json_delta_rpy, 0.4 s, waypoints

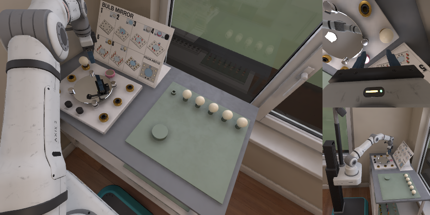R 579 512 120, 0 1 -100, 51 86 1, 60. Base. Camera 205 -106 671, 50 26 -82, 56 -82 8

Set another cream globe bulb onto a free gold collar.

{"arm": {"position": {"x": 40.7, "y": -131.1, "z": -0.3}, "rotation": {"roll": -0.6, "pitch": -0.1, "yaw": 25.8}, "grip": 0.55}}
